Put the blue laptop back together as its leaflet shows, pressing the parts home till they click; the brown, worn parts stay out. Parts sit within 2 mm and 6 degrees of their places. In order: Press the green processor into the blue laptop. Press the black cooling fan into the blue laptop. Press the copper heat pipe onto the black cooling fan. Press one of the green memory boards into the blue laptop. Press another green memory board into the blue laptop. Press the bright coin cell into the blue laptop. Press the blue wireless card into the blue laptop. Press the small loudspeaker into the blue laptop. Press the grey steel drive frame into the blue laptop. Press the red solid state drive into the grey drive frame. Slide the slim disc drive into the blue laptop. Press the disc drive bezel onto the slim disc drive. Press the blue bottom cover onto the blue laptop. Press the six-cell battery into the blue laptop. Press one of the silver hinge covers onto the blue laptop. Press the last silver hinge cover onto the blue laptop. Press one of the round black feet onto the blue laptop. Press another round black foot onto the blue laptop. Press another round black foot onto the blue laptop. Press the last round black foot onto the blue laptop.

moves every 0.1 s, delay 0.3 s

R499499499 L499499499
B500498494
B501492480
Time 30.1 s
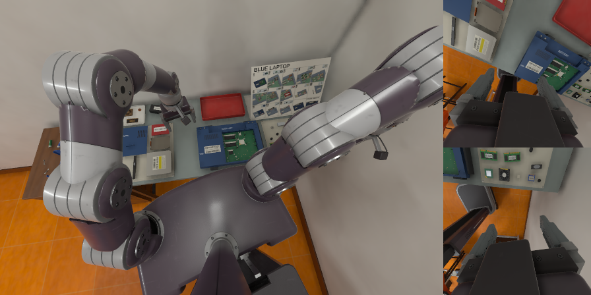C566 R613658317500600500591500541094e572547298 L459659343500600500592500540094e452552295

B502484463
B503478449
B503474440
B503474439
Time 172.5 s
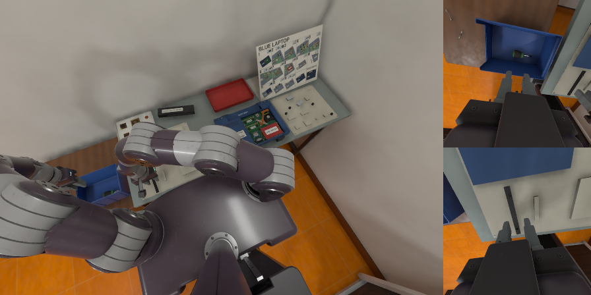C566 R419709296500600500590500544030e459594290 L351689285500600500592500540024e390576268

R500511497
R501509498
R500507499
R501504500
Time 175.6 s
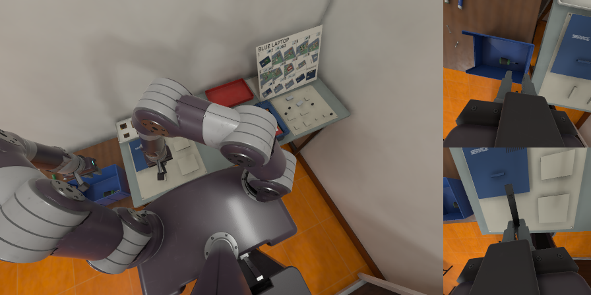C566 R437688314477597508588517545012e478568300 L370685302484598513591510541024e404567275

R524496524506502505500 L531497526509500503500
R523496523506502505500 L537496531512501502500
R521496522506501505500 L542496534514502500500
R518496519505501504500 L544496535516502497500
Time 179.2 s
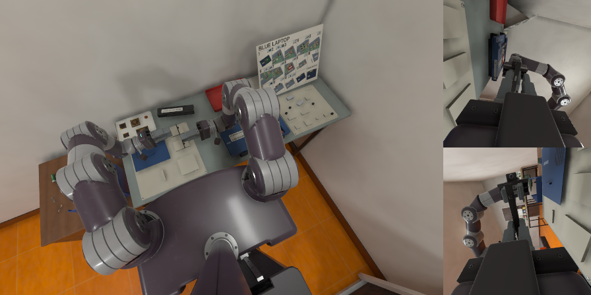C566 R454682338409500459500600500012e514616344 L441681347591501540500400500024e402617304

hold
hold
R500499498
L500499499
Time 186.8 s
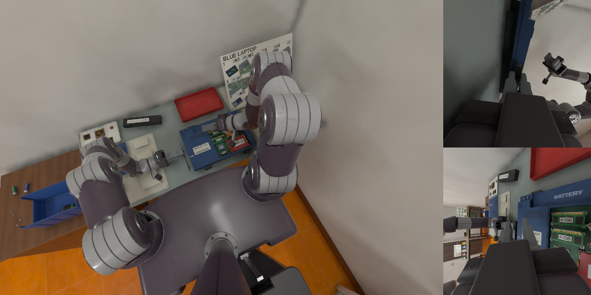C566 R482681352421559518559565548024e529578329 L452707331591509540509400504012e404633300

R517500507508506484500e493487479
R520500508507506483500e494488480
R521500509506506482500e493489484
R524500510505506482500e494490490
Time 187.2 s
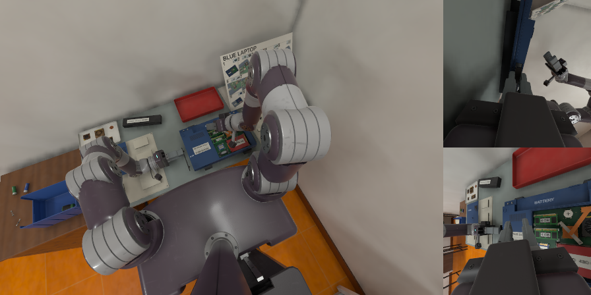C566 R489680355439572533576542549024e527571320 L452706331591509540509400504012e404633301

R528501511504506481500e495492495
R533501512501505481500e498494499
R537502514498504481500e502495501
R543502516496504482500e506498502
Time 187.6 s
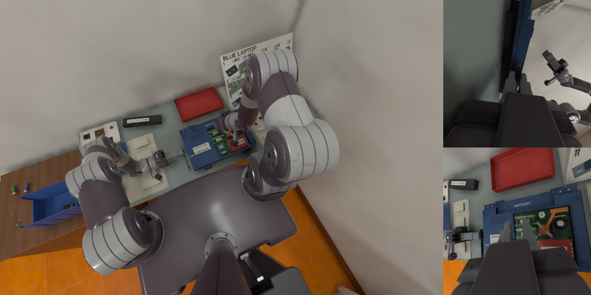C566 R498681359462581544588517545024e525567315 L452706331591509540509400504012e404633301

R550502518493504482500e511500507
R554502519489503485500e515502512
R554502519487502490500e520504518
R555502519487501494500e524507522
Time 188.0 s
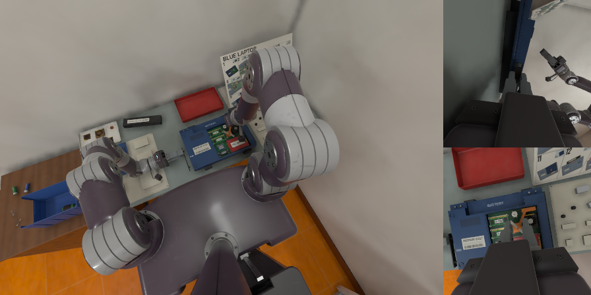C566 R515682366488590542592494540024e527565317 L452706331591509540509400504012e404633301

R558502520487501496500e529510521
R556502518487501498500e528513522
R550503515488501498500e526514522
R541502513490501499500e522515519
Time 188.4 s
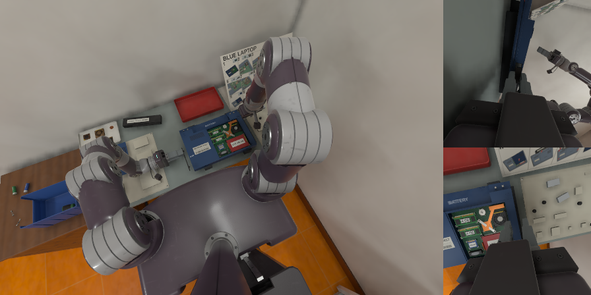C566 R537684374500597524591490540024e537568326 L452707331591509540509400504012e404633300

R533501511493500500500e518515514 Le500500499
R528501509494500500500
R525501508495500500500
R518501505496500500500
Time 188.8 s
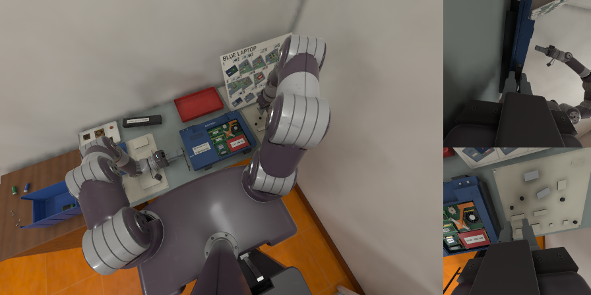C566 R556684380500600507591497540024e547573333 L452706331591510540509400504012e404633300

R509500502
hold
hold
hold
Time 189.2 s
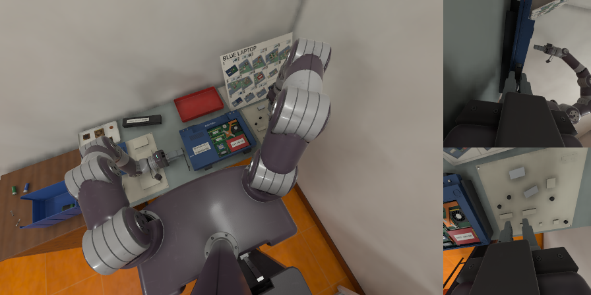C566 R565685383499600500591501541024e551577337 L452706331591510540509400504012e404633300

hold
hold
hold
hold
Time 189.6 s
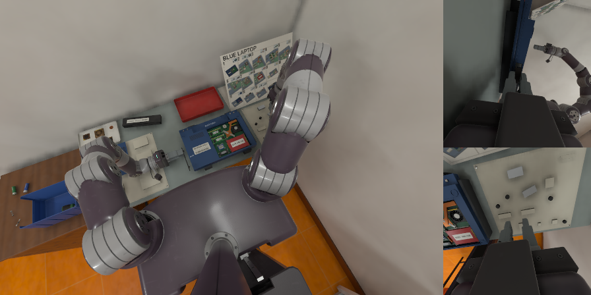C566 R565685383500600500591500541024e551577337 L452706331591510540509400504012e404633300

L505500501501499500500
L510501503
L510501503500499500500
L507500502
L503499500500497500500
L500499499500495500500
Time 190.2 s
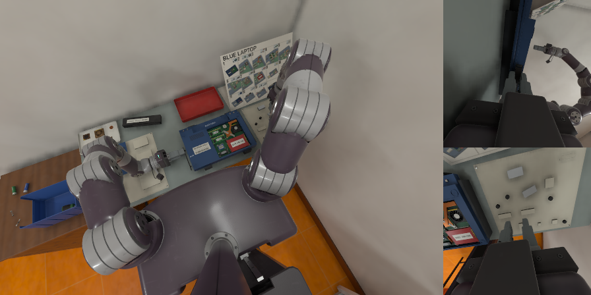C566 R565685383500600500591500541024e551577337 L455706332591509541509400503012e407633302

hold
hold
L500499500500499500504
hold
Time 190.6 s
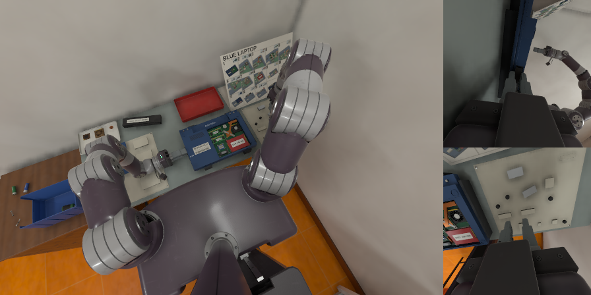C566 R565685383500600500591500541024e551577337 L456707333589509545509400504012e407633302

hold
hold
L500499499
L496499497
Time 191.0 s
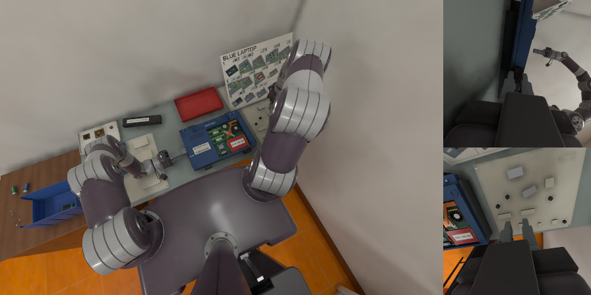C566 R565685383500600500591500541024e551577337 L456706333589510545509400504016e407633302

L493498493
L499496485500502500500
L507494478500504500500
L512494478501504500500
L514496481501503500500
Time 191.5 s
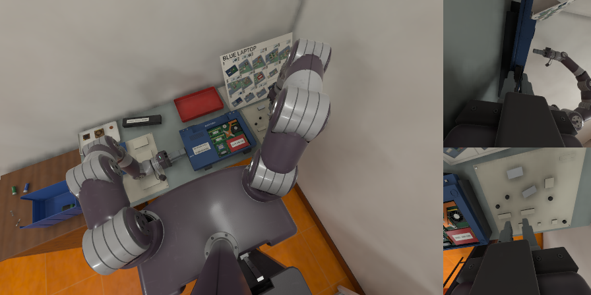C566 R565685383500600500591500541024e551577336 L454706331589510545509400504016e405632300

L513498490500502500500
L511498499
L510499503
L511500504
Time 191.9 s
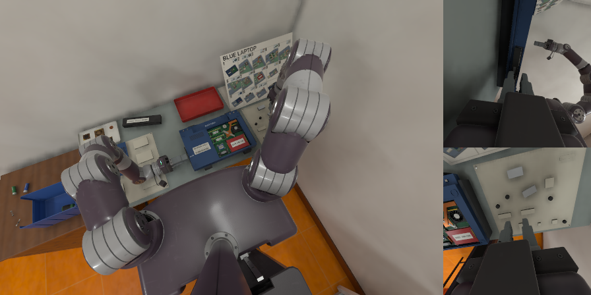C566 R565685383500600500591500541024e551577337 L460704323591510541509400503016e406630301

L511499504
hold
hold
hold
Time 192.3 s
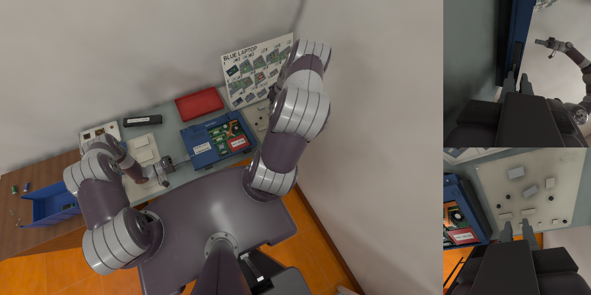C566 R566685384500600500591500541024e553577337 L463704324591510541509400503016e409630303

L501499500501499499500
L491497495502498500540
L480493490504495504540
L474489488506492508538
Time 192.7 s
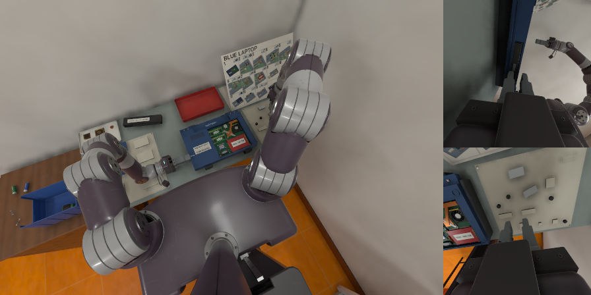C566 R566685384500600500591500541024e553577337 L463704324591510541510401504016e408630302

L476488489505491512500
L482489492502492516500
L487491494500493518500
L489492495500493518500
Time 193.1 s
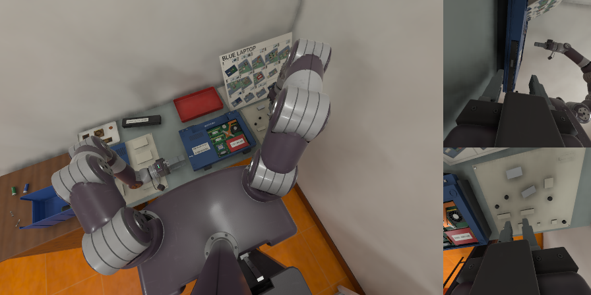C566 R565685383500600500591500541024e551577337 L453701319586515549518402499062e397623295

L489492495499493518500
L489492494498494517500
L489492494498494517500
L490492495498494518500
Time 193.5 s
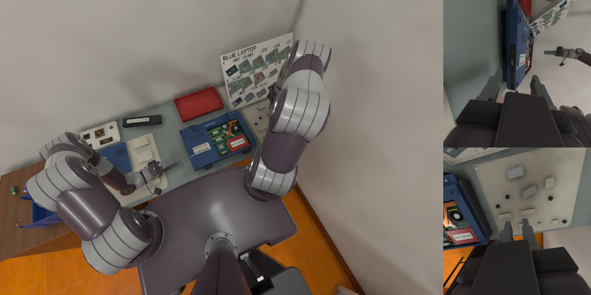C566 R565685383500600500591500541024e551577337 L447697317572536559543410502062e396608292

Re500501500 L491492496498494518500e512474504
L491493496498494518500
L490493496497494518500
L489493495497493518500
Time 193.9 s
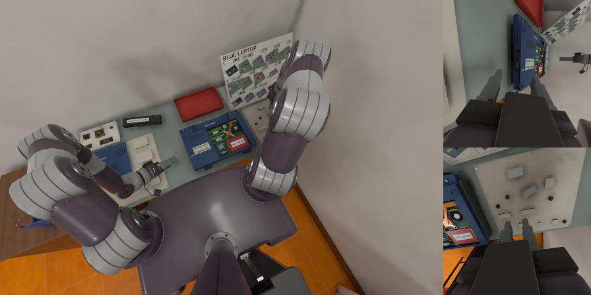C566 R565685383500600500591500541024e551578337 L443694316554555564565425510062e399595292

L488494495496494518500
L485495496495494517500
L482495497494494517500
L480496497493494517500
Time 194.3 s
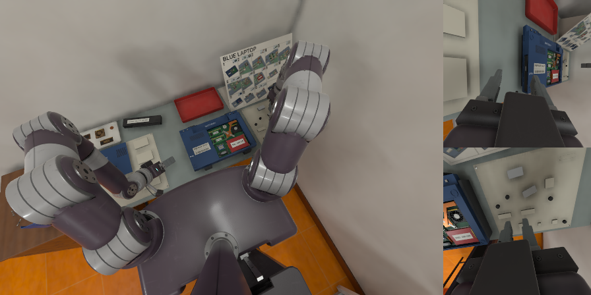C566 R565686383500600500591500541024e551578337 L438692314530569565582446520062e409586294

L477497498492495517500
L473499498490495516500
L467501499488495514500
L462503500486496512500
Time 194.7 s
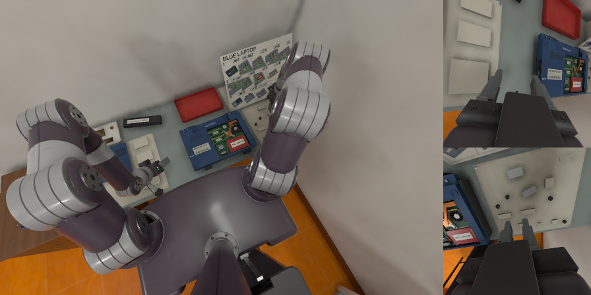C566 R565686383500600500591500541024e551578337 L430691312506580559590470531062e418577295

L455505500484496508500
L451507500483497505500
L447508502484498501500
L448509502485498498500
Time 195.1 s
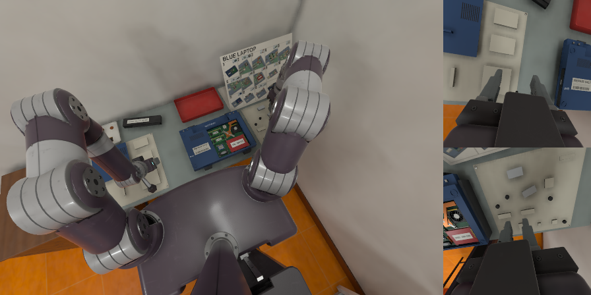C566 R565686383500600500591500541024e551578337 L415692312487589543592495539062e418571294

L459507501489499497500
L471505501493499497500
L477504501494500498500
L478503501495500498500
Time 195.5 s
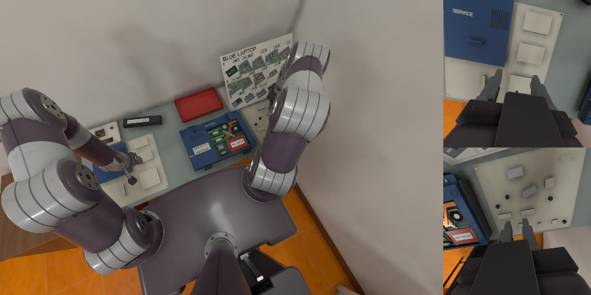C566 R565686383500600500591500541024e551578337 L394696312486597521591504541062e407572292

L478503500495499498500
L478503499495499498500
L480503500497500497500
L483503500498500497500
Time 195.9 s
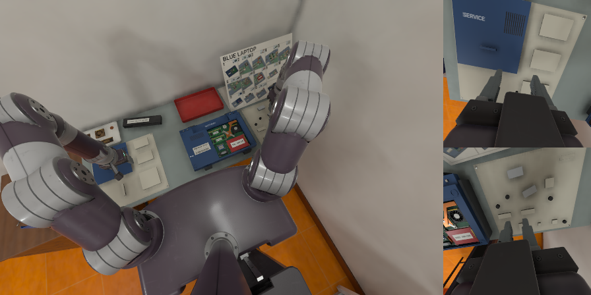C566 R565686383500600500591500541024e551578337 L384698313490599512591504541062e401574292

L484503500497500497500
R500499499 L484503499497500498500
L482504500497500498500
L479505500497500497500
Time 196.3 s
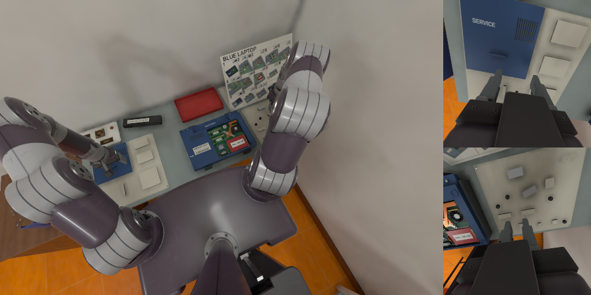C566 R565686383500600500591500541024e551578337 L377699313495600507591502541062e396578291

L476507500497500497500
L477510500
L481510499499500500500
L489506499
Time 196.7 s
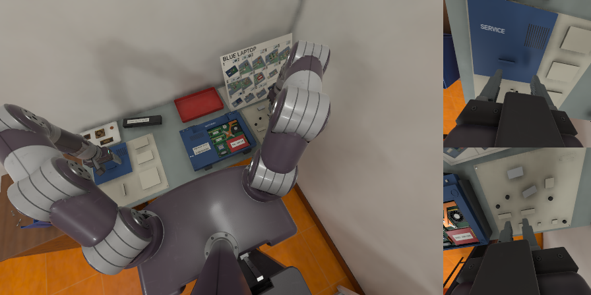C566 R565686383500600500591500541024e551578337 L368702313499600502591500541062e391584291

hold
hold
hold
hold
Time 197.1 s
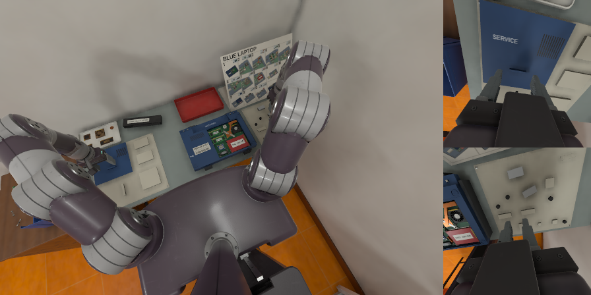C566 R565686383500600500591500541024e552578337 L362705313500600500591500541062e389588290

hold
hold
L500499499
hold
hold
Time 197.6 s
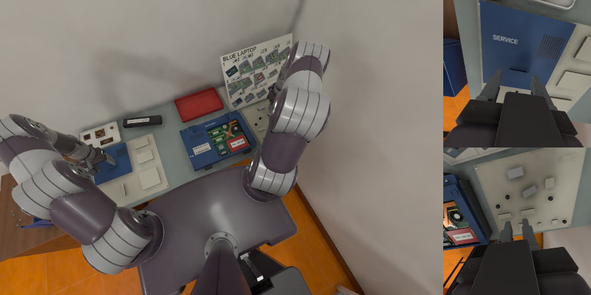C566 R565686383500600500591500541024e551578337 L361705313500600500591500541062e389588290

L501508499500501500492
L502517499
L502517499
L501512499
L500509500
L501508499
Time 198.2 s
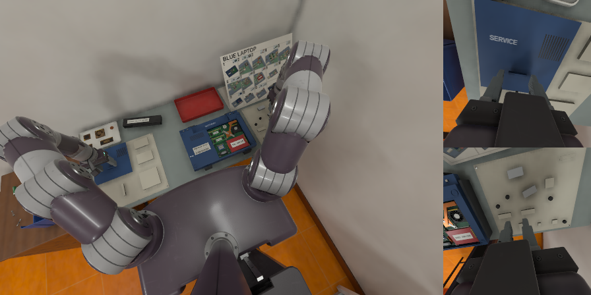C566 R565686383500600500591500541024e551578337 L362711313500600500592500540054e388593291

L500504499
L500501499
hold
L501499499501500500481
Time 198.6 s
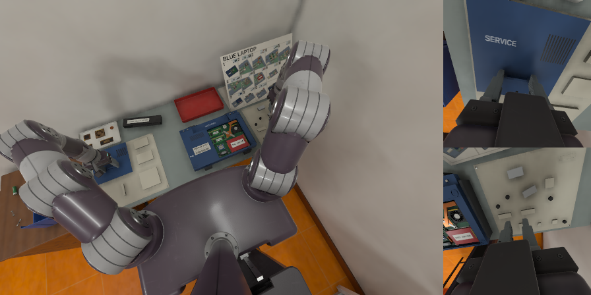C566 R565686383500600500591500541024e551578337 L362714313500600500592500540054e388596291

L500499499
L500499499500500500500
hold
hold
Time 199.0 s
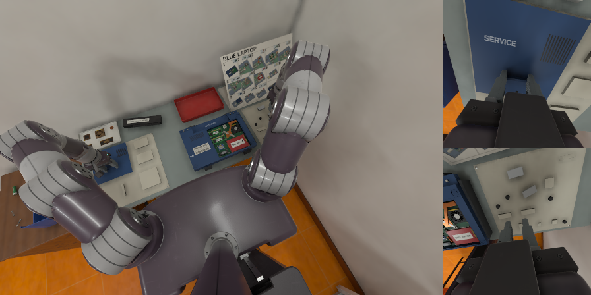C566 R565686383500600500591500541024e551578337 L362714313500600501592500540043e388596291

L500499499500500500490
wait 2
L501484499
L503469500
L516465503
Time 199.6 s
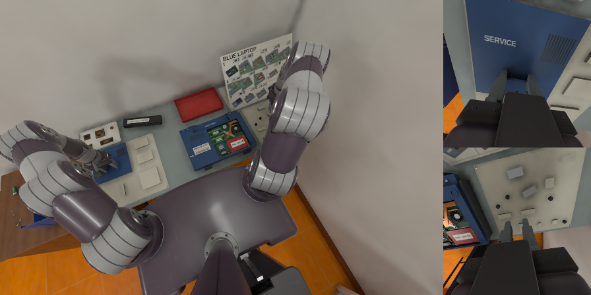C566 R565686383500600500591500541024e551578337 L362714313500600500592500540043e388596291

L532471507
L543482510
L549492511
L552497511
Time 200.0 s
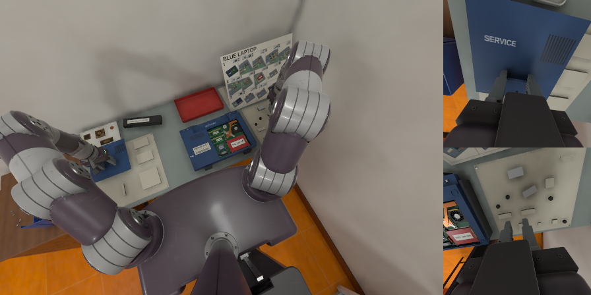C566 R565686383500600500591500541024e551578337 L369702315499600500592501540043e393583292

L552498511
L552497511
L552497512
L552498512
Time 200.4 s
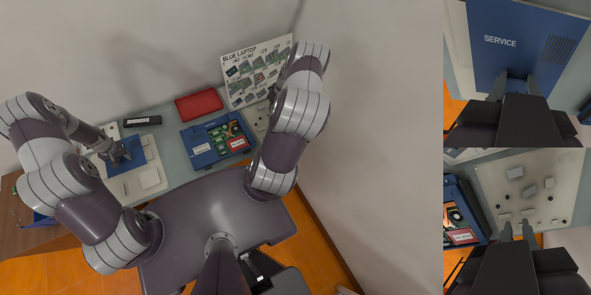C566 R565686383500600500591500541024e551578336 L390700320499600500592501540043e406578299

L552497512
L552497511
L552498511
L552498511
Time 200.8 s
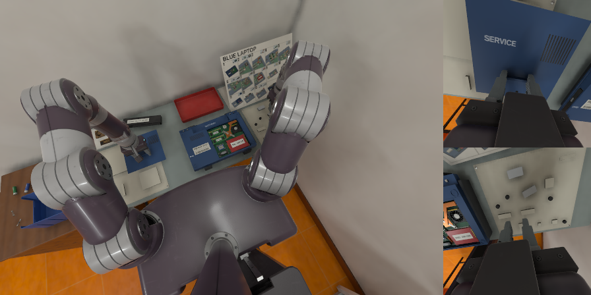C566 R565686383500600500591500541024e551578336 L413699326499600500592501540043e421576305

L552497512
L552497512
L552498511
L552497511
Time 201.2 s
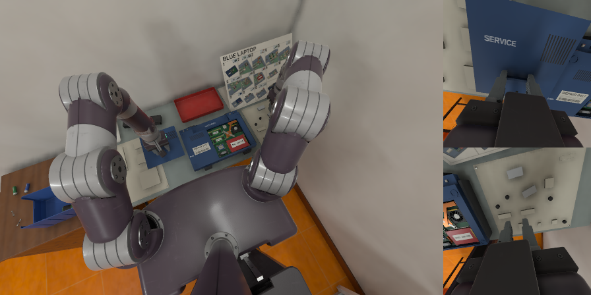C566 R565686383500600500591500541024e551578336 L435698332499600500592501540043e438575309

L552497512
L552497512
L552498511
L552497512
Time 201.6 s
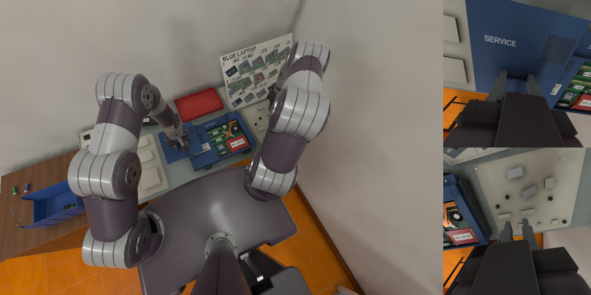C566 R565686383500600500591500541024e551578336 L457697337499600500592501540043e454576310

L552497512
L552497512
L551497511
L552497512
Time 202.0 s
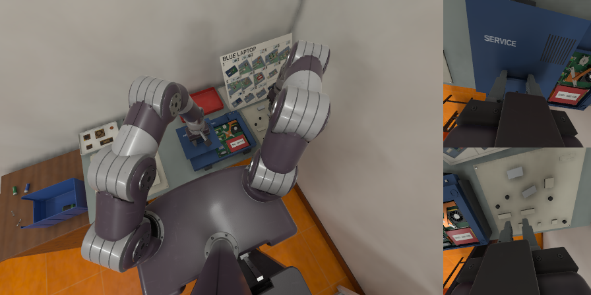C566 R565686383500600500591500541024e551578336 L479696343499600500592501540043e469579309

L550498511
L541504509501499499500
L529508506
L515506502
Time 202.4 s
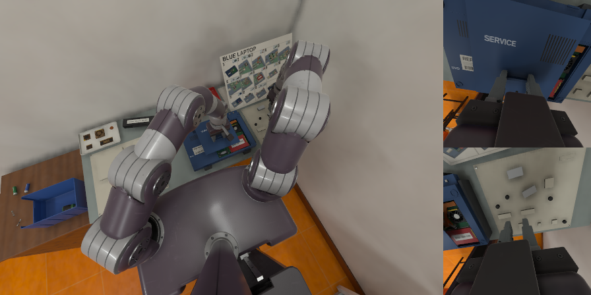C566 R565686383500600500591500541024e550578336 L501696349499600500592501540043e480586307

hold
hold
L499499499
hold
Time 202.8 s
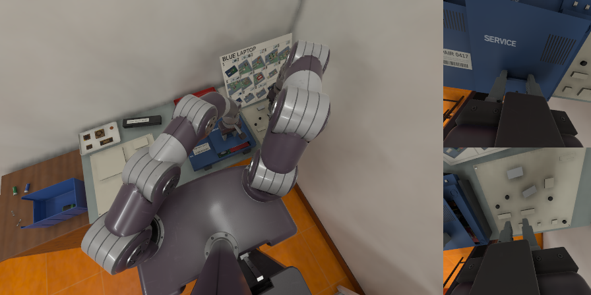C566 R564686383500600500591500541024e550578336 L509698350500600501591500541043e484592307

hold
hold
hold
hold
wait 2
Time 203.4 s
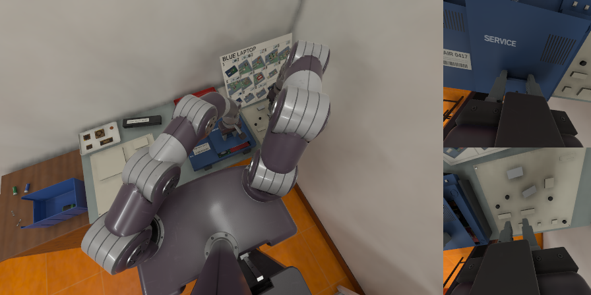C566 R565686383500600500591500541024e550578336 L509698351500600501591500541043e484592307

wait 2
L502500494500501500500
L504501489
L504504488
L503507490
L502510494
L500510498
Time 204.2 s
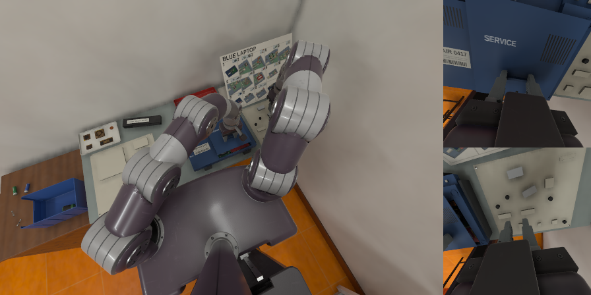C566 R565686383500600500591500541024e550578336 L510699348500600501592500540043e486592306

L499510499
L499509499
L499511499
L499515499
